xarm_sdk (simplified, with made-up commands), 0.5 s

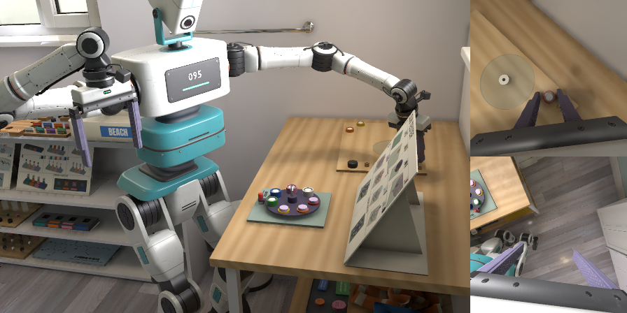R 262 -359 304, 0 0 -100, 0 -100 0, 128. L 542 589 37, 3 32 -95, 99 -11 0, 44. Base. Camera 1287 -889 748, -68 61 -40, 69 72 -7
right.set_servo_cartesian([261.7, -358.6, 304.1, 180.0, 0.0, 0.0])
right.set_gripper_position(850)
left.set_servo_cartesian([541.7, 589.2, 36.6, -179.9, -18.7, 83.8])
left.set_gripper_position(290)
base.move(0.0, 0.0, 0.0)

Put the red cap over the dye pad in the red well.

left.set_servo_cartesian([542.3, 589.0, 28.5, -180.0, -18.7, 83.8])
